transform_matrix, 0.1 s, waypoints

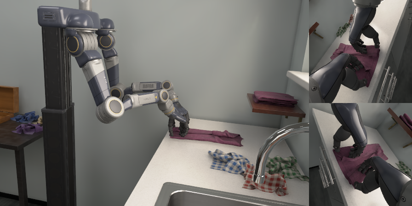R 507 -4 932, 0 0 -100, 90 43 0, 35, tips 15 22 124, 21 72 126, 4 72 125, -13 72 122, -27 74 109. L 512 97 932, 0 0 -100, -70 72 0, 35, tips 15 -22 124, 21 -72 125, 4 -72 125, -13 -72 122, -28 -74 109. Base. Camera 460 -1343 1442, -5 97 -25, 100 7 5
right matrix: -0.432 0.902 -0.004 0.507 0.902 0.432 -0.003 -0.004 -0.001 -0.005 -1.000 0.932; gripper: 0.035; thumb: 0.015 0.022 0.124; index: 0.021 0.072 0.126; middle: 0.004 0.072 0.125; ring: -0.013 0.072 0.122; little: -0.027 0.074 0.109
left matrix: -0.719 -0.695 -0.002 0.512 -0.695 0.719 -0.004 0.097 0.004 -0.002 -1.000 0.932; gripper: 0.035; thumb: 0.015 -0.022 0.124; index: 0.021 -0.072 0.125; middle: 0.004 -0.072 0.125; ring: -0.013 -0.072 0.122; little: -0.028 -0.074 0.109
base: 0.000 0.000 0.000

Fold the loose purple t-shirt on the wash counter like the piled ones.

right matrix: -0.440 0.898 0.001 0.507 0.898 0.440 0.006 -0.003 0.005 0.003 -1.000 0.928
left matrix: -0.723 -0.691 0.000 0.511 -0.691 0.723 -0.004 0.097 0.003 -0.003 -1.000 0.928; little: -0.027 -0.074 0.109
